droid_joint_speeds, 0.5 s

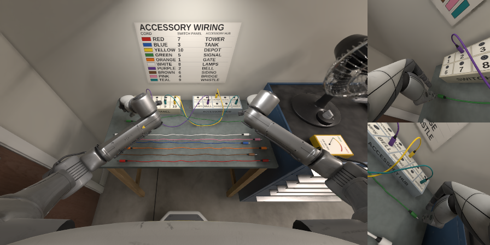R joints 22 44 -40 105 9 -77 42, 633 -347 77, 1 -32 -95, 100 1 0, 5, tips 16 35 134, 17 65 136, 7 47 80, -11 44 71. L joints 27 25 -44 95 -16 -103 77, 632 274 84, 4 33 -94, -75 -62 -24, 5, tips 16 -35 135, 17 -66 136, 7 -47 80, -11 -44 71. Torso joints 855. Base. Head 0 54. Camera 129 -1 703, 58 0 -81, 0 -100 0

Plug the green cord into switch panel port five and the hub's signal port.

[0.13, -0.08, -0.25, -0.06, -0.37, -0.33, -0.06, 0.95, 0.000, 0.000, 0.000, 0.000, 0.000, 0.000, 0.000, 0.000, 0.000, 0.000, 0.000, 0.000, 0.13, 0.16, -0.27, -0.04, 0.06, -0.02, -0.46, 0.95, 0.000, 0.000, 0.000, 0.000, 0.000, 0.000, 0.000, 0.000, 0.000, 0.000, 0.000, 0.000, 0.000, 0.000, 0.000, 0.000, 0.00, 0.00]
